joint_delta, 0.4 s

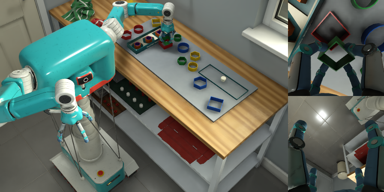R joints 108 66 -70 96 -64 105 148, 431 -241 387, 0 0 -100, 0 100 0, 126, tips 0 -73 123, 72 0 123, 0 72 123, -72 0 123. L joints -57 48 60 107 -104 97 46, 27 681 90, 0 0 -100, 18 98 0, 45, tips 0 30 122, 29 0 123, 0 -29 122, -30 0 122. Torso joints 416. Base. Camera 1206 -560 1459, -50 44 -75, 67 74 -2

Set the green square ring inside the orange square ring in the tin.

R500501500500500500500500t500500500 L483449565378476508362485t500493498i489500497m500511497r511500497 B500500500
